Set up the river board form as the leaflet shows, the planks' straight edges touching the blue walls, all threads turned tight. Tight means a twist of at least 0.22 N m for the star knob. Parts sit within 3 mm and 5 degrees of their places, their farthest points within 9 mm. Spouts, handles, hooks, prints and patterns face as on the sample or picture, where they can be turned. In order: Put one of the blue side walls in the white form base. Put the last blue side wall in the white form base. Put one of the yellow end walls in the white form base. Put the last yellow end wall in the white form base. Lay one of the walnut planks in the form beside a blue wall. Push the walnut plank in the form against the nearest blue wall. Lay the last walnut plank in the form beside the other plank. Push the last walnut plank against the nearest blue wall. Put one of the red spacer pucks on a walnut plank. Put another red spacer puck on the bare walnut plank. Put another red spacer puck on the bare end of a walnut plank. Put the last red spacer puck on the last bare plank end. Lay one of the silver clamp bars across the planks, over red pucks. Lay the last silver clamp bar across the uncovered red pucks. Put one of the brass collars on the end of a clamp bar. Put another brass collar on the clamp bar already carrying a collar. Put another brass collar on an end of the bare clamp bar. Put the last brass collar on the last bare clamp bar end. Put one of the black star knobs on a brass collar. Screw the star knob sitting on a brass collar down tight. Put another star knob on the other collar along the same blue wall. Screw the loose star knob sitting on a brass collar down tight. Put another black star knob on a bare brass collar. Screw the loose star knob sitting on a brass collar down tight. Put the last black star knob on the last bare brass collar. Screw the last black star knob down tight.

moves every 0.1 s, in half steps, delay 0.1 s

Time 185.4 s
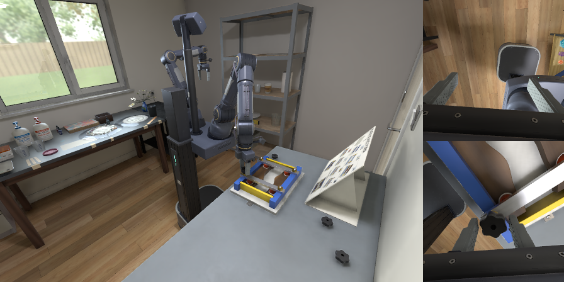C526 R532640447500600500549500413048e537518493 L479561671500600500563500422110e420511620

R498498501500418500460
R498500501500448500460
R500500500500476500460
R500500500500492500460
R498498501500498500490
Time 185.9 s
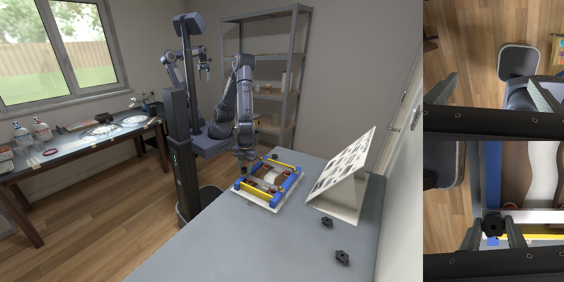C526 R532640447500600500581500442034e536518493 L479561671500600500563500422110e420511620

R498498501500500500490
R498498501500500500490
R498498501500500500490
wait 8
R498498501500536500500
R498498501500574500500
R498498501500594500500
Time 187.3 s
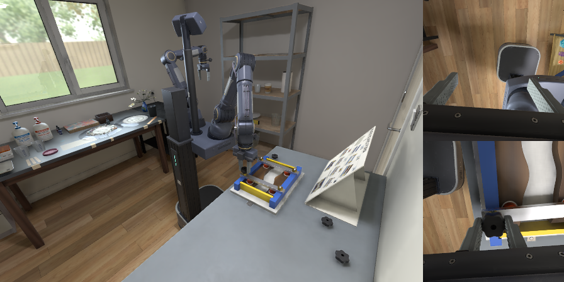C526 R532640447500600500563500423034e536518493 L479561671500600500563500422110e420511620

R498498501500606500500
R498498501500608500500
R498498501500610500500
R498498501500610500500
R498498501500610500500e504500502
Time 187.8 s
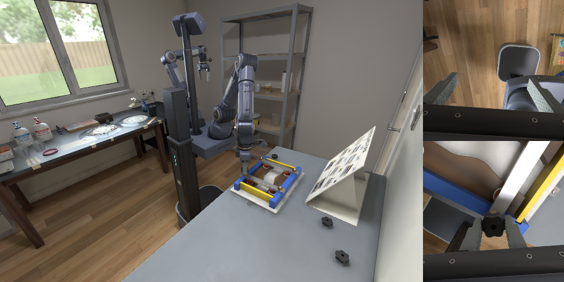C526 R532640447500600500467500406034e539519494 L479561671500600500563500422110e420511620

R498498501500610500500
R498498501500608500500
R498498501500610500500
R498498501500612500500
R498498501500608500500
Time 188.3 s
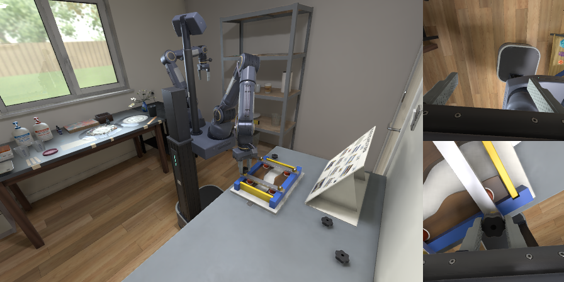C526 R532640447500600500402500481034e542520494 L479561671500600500563500422110e420511620

R498498501500610500500
R498498501500610500500
R498498501500610500500
R498498501500612500500
R498498501500610500500
